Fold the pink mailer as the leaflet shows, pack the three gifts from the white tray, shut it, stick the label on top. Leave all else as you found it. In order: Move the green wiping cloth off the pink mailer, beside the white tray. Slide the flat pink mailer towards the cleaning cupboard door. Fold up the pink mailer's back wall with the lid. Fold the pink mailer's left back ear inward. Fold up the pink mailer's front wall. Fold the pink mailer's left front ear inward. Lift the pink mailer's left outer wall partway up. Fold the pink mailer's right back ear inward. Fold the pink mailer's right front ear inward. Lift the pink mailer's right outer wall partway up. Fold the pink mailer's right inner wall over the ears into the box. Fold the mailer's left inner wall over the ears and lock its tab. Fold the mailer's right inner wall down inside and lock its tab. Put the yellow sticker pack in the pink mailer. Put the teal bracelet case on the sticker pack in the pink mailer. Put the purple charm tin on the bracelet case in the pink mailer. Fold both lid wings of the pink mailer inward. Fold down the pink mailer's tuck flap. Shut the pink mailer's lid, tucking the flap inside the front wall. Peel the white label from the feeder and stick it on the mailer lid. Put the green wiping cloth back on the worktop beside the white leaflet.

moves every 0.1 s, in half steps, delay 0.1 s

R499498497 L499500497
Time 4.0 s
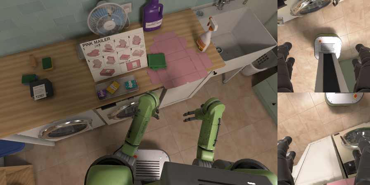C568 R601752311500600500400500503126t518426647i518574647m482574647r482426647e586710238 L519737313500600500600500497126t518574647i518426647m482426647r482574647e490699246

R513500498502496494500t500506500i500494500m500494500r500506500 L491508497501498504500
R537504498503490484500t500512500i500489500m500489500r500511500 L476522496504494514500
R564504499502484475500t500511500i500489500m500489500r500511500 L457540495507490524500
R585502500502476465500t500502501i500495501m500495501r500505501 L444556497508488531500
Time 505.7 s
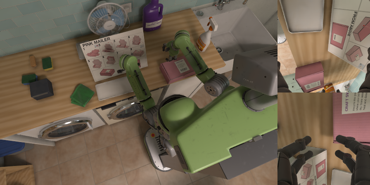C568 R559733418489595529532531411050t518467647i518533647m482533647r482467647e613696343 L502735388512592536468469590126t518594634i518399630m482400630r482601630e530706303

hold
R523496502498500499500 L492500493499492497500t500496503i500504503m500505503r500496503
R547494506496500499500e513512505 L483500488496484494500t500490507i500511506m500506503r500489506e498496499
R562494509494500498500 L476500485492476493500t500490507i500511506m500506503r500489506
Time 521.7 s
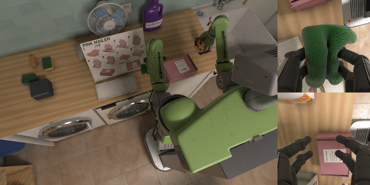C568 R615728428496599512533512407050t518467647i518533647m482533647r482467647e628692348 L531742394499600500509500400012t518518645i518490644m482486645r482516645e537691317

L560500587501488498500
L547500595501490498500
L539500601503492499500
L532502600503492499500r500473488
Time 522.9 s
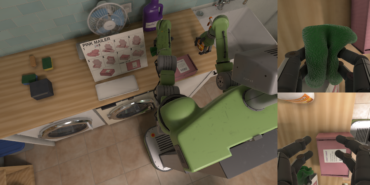C568 R615728428496599512533512407050t518467647i518533647m482533647r482467647e628692348 L546755438500600499520499402011t518518645i518491644m482486645r482515645e543677362

L497498497502498501500
hold
hold
L498498495500496500500
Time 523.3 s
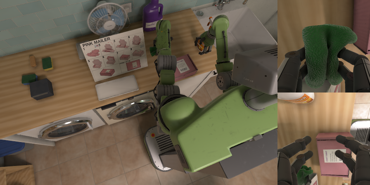C568 R615728428496599512533512407050t518467647i518533647m482533647r482467647e628692348 L546755439500600500520500402011t518518645i518491644m482486645r482515645e543678363

hold
hold
hold
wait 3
L499498496
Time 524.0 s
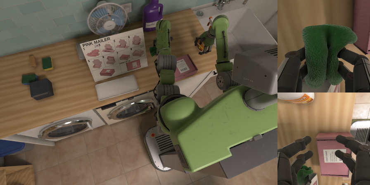C568 R615728428496599512533512407050t518467647i518533647m482533647r482467647e628692348 L546755439500600500521500402011t518518645i518491644m482486645r482515645e543677363

hold
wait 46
L497516490
L494532487t500479491i500529483m500534481r500466482
L492540487t500478490i500530482m500535480r500465480
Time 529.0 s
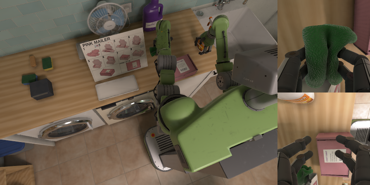C568 R615728428496599512533512407050t518467647i518533647m482533647r482467647e628692348 L546757439500600500521500402011t518518645i518491644m482486645r482515645e543678363

L493538489r500465480
L497534490t501479490r500465481
L498524493i500529483m500534481r500466482
L498522495t501480491
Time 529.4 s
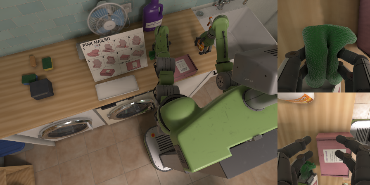C568 R615728428496599512533512407050t518467647i518533647m482533647r482467647e628692348 L545766437500600500521500402010t517517645i518491644m482487645r482515645e542682362

L499522496500500500500i500528484m500533482r500468483
L499510496t501495499i500511496m500516494r500484494e499512502
Lt501524504i500475505m500479504r500520504e499514496
Lt501543503i500448503m500453502r500546502
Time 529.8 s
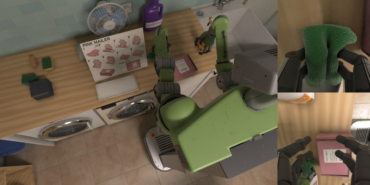C568 R615728428496599512533512407050t518467647i518533647m482533647r482467647e628692348 L545770437500600500520500402011t518518645i518490645m482486646r482515646e542684363

Lt500542499i500445499m500449498r500550498
Lt500529497i500461496m500461495r500538495
L499498496t500510498i500485497m500485497r500515497
Li500498499m500498499r500502499
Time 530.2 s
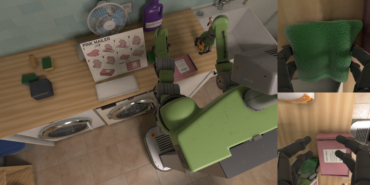C568 R615728428496599512533512407050t518467647i518533647m482533647r482467647e628692348 L545770437500600500521500402110t518563647i518437647m482437647r482563647e542684363

Lt500499500r500497501
Lt500499500
hold
hold
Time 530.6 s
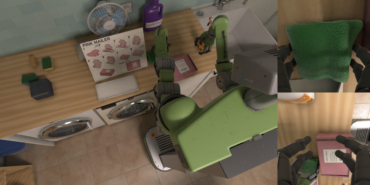C568 R615728428496599511533512407050t518467647i518533647m482533647r482467647e628692348 L545770437500600500521500402114t518565646i518435646m482435646r482565647e542684363

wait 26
L498496495
L498488495
L498480495
L499476496
L499474497
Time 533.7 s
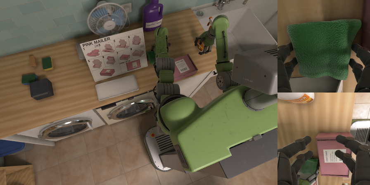C568 R615728428496599511533512407050t518467647i518533647m482533647r482467647e628692348 L545768437500600500521500402114t518565647i518435646m482435646r482564647e542684363

L499472497
L499468497
L502456494
L505444493
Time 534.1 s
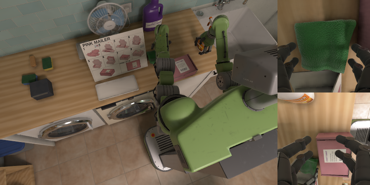C568 R615728428496599511533512407050t518467647i518533647m482533647r482467647e628692348 L545763438500600500521500402114t518565647i518435646m482435646r482564647e542683362

L506440489502500501500
L507440486
L512444472504500501500e506508470
L517446459508500503500
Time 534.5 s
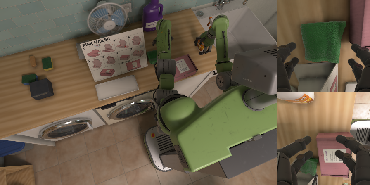C568 R615728428496599511533512407050t518467647i518533647m482533647r482467647e628692348 L546750436499600501521501402114t518565647i518435646m482435646r482564647e543681358

L520454443509500503500
L523460434511500504500
L524462432511500504500
L523464434511500504500
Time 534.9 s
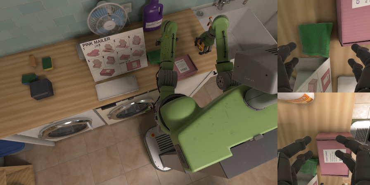C568 R615728428496599511533512406050t518467647i518533647m482533647r482467647e628692348 L550740426497600509521510403114t518565647i518435646m482435646r482564647e545687344

L519470445507500505500
L515478459505500504500
L508490477
L501498492
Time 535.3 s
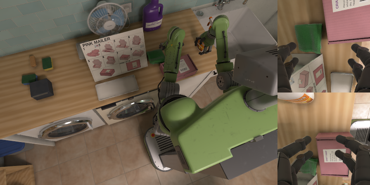C568 R615728427496599512533512407050t518467647i518533647m482533647r482467647e628692348 L555733415494598517520518404114t518565647i518435646m482435646r482564647e547691330

hold
hold
hold
hold
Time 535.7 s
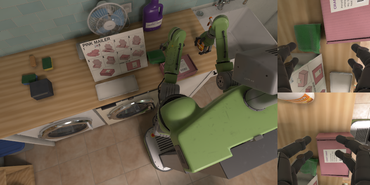C568 R615728428496599511533512407050t518467647i518533647m482533647r482467647e628692348 L555733414494598516520517404114t518565647i518435646m482435646r482564647e547691330

hold
L498500495
hold
hold
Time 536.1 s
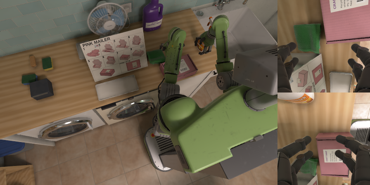C568 R615728428496599512533512407050t518467647i518533647m482533647r482467647e628692348 L555733414494598516520517404114t518565647i518435646m482435646r482564647e547691329

hold
L499498497 B496500500
B486500500
B471500500
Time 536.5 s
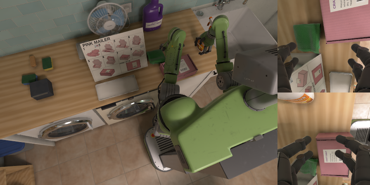C568 R615729427496599511533512406050t518467647i518533647m482533647r482467647e628692348 L555733413494599516520517404114t518565647i518435646m482435646r482564647e547691329

B457500500
B447500500
B442500500
B443500500
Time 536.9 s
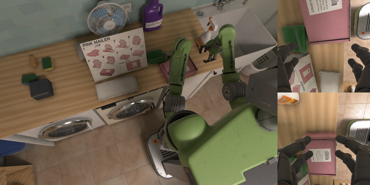C568 R622728408496599512533512407050t518467647i518533647m482533647r482467647e634692331 L562733394494598516520517404114t518565647i518435646m482435646r482564647e553691312

B450500500
B460500500
B473500500
B488500500
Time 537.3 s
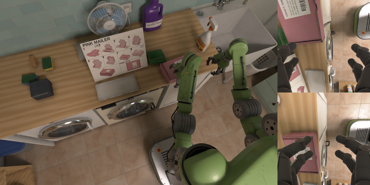C568 R630727388495599512533513407050t518467647i518533647m482533647r482467647e642692311 L569732374493598517520518404114t518565647i518435646m482435646r482564647e560691292

hold
hold
hold
hold
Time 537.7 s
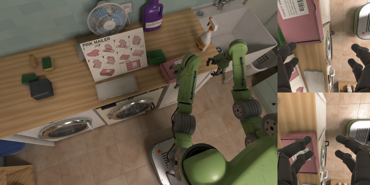C568 R629729388496599511533512406050t518467647i518533647m482533647r482467647e643692308 L569733374494599516520517404114t518565647i518435646m482435646r482564647e561691290

hold
hold
hold
hold
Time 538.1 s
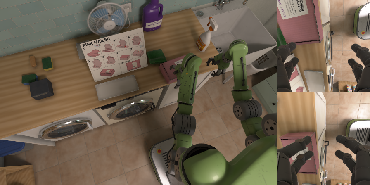C568 R630728387495599512533513407050t518467647i518533647m482533647r482467647e643692308 L570733373494598517520517404114t518565647i518435646m482435646r482564647e561691289

hold
hold
hold
hold
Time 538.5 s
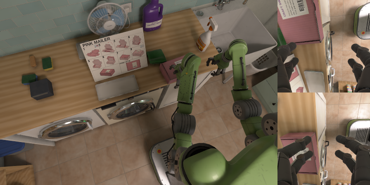C568 R630728388496599511533512407050t518467647i518533647m482533647r482467647e643692308 L569733374494598516520517404114t518565647i518435646m482435646r482564647e561691289

hold
hold
hold
hold
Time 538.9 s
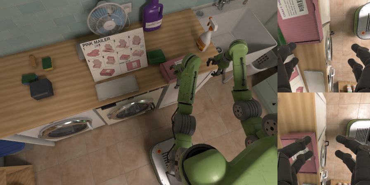C568 R630728387496599512533512407050t518467647i518533647m482533647r482467647e643692308 L569733373494598516520517404114t518565647i518435646m482435646r482564647e561691289

hold
hold
hold
hold
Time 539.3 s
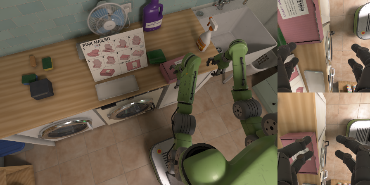C568 R630728388496599511533512407050t518467647i518533647m482533647r482467647e643692308 L569733374494598516520517404114t518565647i518435646m482435646r482564647e561691289

hold
hold
hold
hold
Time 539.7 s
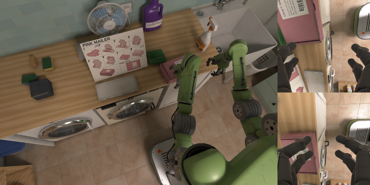C568 R630728388496599511533512407050t518467647i518533647m482533647r482467647e643692308 L569733374494598516520517404114t518565647i518435646m482435646r482564647e561691289

done
